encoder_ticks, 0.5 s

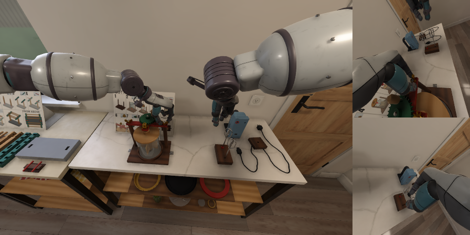R joints 133 40 -119 131 75 -93 132, 551 -154 318, 0 1 -100, 70 -71 0, 10, tips 21 36 154, 23 80 155, 9 54 93. L joints 118 50 -116 114 96 -37 -3, 619 95 239, 0 1 -100, -46 89 1, 9, tips 22 -36 153, 24 -77 155, 9 -54 93. Torso joints 548. Base. Head 4 41. Camera 140 5 676, 76 5 -65, 6 -100 0
3560,2503,695,3533,2901,988,3548,10,21,36,154,23,80,155,9,54,93,3395,2618,727,3342,3143,1624,2015,9,22,-36,153,24,-77,155,9,-54,93,548,0,0,2048,2088,2511

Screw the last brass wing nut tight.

3558,2503,693,3533,2900,989,3548,10,22,37,153,23,80,155,9,54,93,3256,2573,894,3191,3450,1370,1368,0,23,-53,149,27,-60,150,9,-54,86,549,0,0,2048,2088,2511
